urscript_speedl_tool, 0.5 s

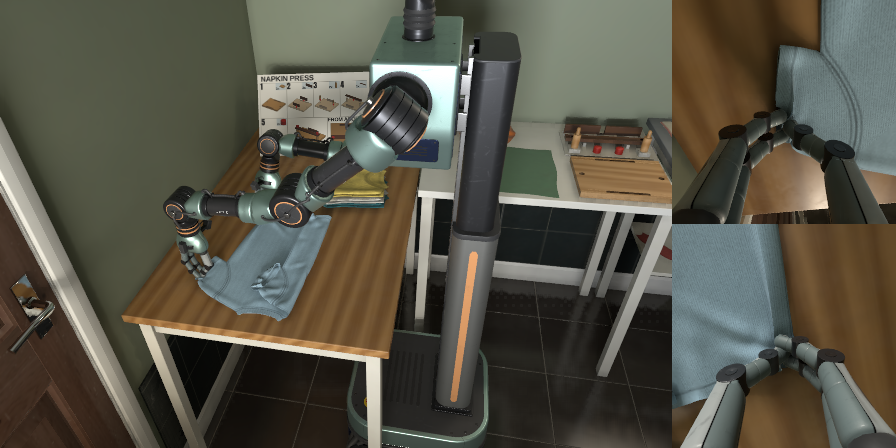R -271 941 1328, -17 97 -16, -89 -8 45, 0, tips 0 -2 143, 12 -2 145, -12 5 145. L -427 941 1059, -2 100 3, 89 4 -45, 0, tips 0 7 146, 12 -5 148, -12 -1 146. Base. Camera 1740, -3 60 80, 100 5 0

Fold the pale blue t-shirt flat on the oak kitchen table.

speedl(in_tool([0.004, -0.003, -0.021, -0.10, 0.07, -0.16]), a=5) # right
rq_move(255) # right
set_thumb([0.000, 0.000, 0.000]) # right
set_index([0.000, 0.000, 0.000]) # right
set_middle([0.000, 0.000, 0.000]) # right
speedl(in_tool([0.004, 0.014, -0.062, 0.13, 0.09, -0.09]), a=5) # left
rq_move(255) # left
set_thumb([0.000, 0.000, 0.000]) # left
set_index([0.000, 0.000, 0.000]) # left
set_middle([0.000, 0.000, 0.000]) # left
set_base([0.000, 0.000, 0.000])
